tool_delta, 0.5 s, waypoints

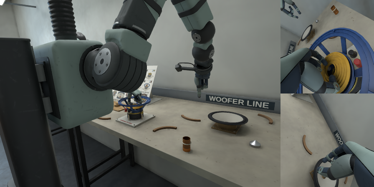R 238 178 658, 1 100 1, 37 -1 93, 6, tips 13 26 105, 13 53 106, 5 37 62, -8 34 55. L -46 272 845, -1 100 -1, -88 -1 47, 18, tips 14 -18 91, 14 -59 92, 5 -38 54, -9 -36 48. Base. Camera 351, -2 23 97, 100 7 0

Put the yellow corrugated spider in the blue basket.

R500500500500500500499t500500500i500500500m499500500r500500500 L500501503500500500485t500498499i501505498m500500500r500500500 B500500500
